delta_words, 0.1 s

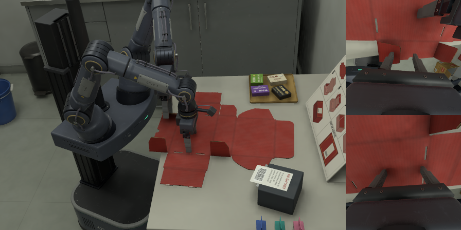R -41 1050 1199, 0 100 0, -21 0 -98, 94. L -124 1009 1323, -4 95 -29, -20 -30 -93, 52. Base. Camera 1885, -6 61 79, 99 10 0

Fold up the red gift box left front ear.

R left 1 down 14 tipleft 1 open 1 L up 11 away 31 tipaway 4 tipright 6 close 3 B500500500
